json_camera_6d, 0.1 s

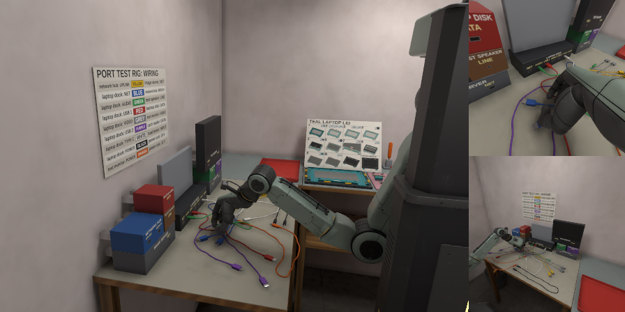R -62 247 1019, -39 92 7, -29 -19 94, 8, tips 22 37 129, 23 76 131, 8 53 89, -13 48 80. Base. Camera 545, 1 -96 -27
{"arm": {"position": [-0.062, 0.247, 1.019], "rotation": [-0.872, -0.347, -0.346, -0.295, -0.193, 0.936], "gripper": 0.008, "thumb": [0.022, 0.037, 0.129], "index": [0.023, 0.076, 0.131], "middle": [0.008, 0.053, 0.089], "ring": [-0.013, 0.048, 0.080]}, "base": [0.000, 0.000, 0.000]}

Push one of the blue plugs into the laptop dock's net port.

{"arm": {"position": [-0.063, 0.252, 1.020], "rotation": [-0.871, -0.350, -0.345, -0.295, -0.190, 0.936], "gripper": 0.007, "thumb": [0.022, 0.037, 0.129], "index": [0.023, 0.075, 0.131], "middle": [0.008, 0.053, 0.089], "ring": [-0.014, 0.048, 0.080]}, "base": [0.000, 0.000, 0.000]}
